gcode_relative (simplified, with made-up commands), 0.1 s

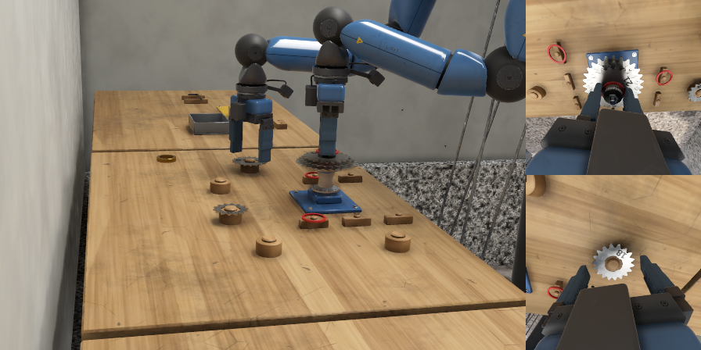R 513 -232 45, 0 0 -100, 44 -90 0, 94. L 415 13 116, 0 0 -100, -26 -97 0, 41. Base. Camera 836 1271 430, -22 -94 -27, -97 22 3

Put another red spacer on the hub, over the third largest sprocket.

T1 G91 G1 X0.2 Y0.9 Z-2.8
T2 G91 G1 X-0.1 Y0.1 Z-1.0 A0.0 B0.0 C0.0 S28.0
